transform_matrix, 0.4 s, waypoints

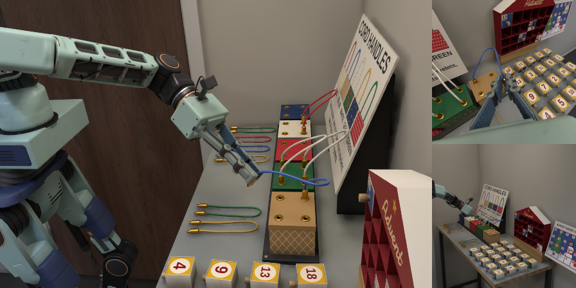R 627 -178 192, 68 -46 -57, -40 -89 24, 10. Base. Camera 725 -816 584, -22 86 -45, 98 19 -11
matrix: 0.617 -0.398 0.679 0.627 -0.067 -0.886 -0.459 -0.178 0.784 0.238 -0.573 0.192; gripper: 0.010
base: 0.000 0.000 0.000

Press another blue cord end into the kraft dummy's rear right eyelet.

matrix: 0.271 -0.269 0.924 0.699 -0.049 -0.963 -0.266 -0.182 0.961 0.027 -0.274 0.182; gripper: 0.000
